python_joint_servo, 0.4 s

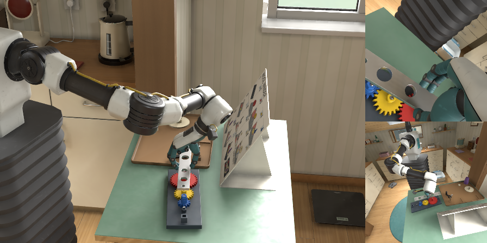R joints -12 77 87 109 -95 -121, 248 -519 120, 1 0 -100, -42 91 -1, 32, tips 15 24 124, 24 71 125, 6 71 125, -10 43 56, -22 41 51. Torso joints 447. Base. Camera -1061 -1173 1130, 77 39 -50, 45 -89 0
arm.servo_j([-0.217, 1.343, 1.513, 1.909, -1.657, -2.107])
arm.gripper.move(0.032)
arm.move_thumb(0.015, 0.024, 0.124)
arm.move_index(0.024, 0.071, 0.125)
arm.move_middle(0.006, 0.071, 0.125)
arm.move_ring(-0.010, 0.043, 0.056)
arm.move_little(-0.022, 0.041, 0.051)
torso.move(0.447)
base.move(0.000, 0.000, 0.000)

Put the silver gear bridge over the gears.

arm.servo_j([-0.167, 1.212, 1.469, 1.758, -1.722, -2.154])
arm.gripper.move(0.018)
arm.move_thumb(0.017, 0.047, 0.117)
arm.move_index(0.023, 0.058, 0.122)
arm.move_middle(0.006, 0.060, 0.122)
arm.move_little(-0.021, 0.041, 0.051)
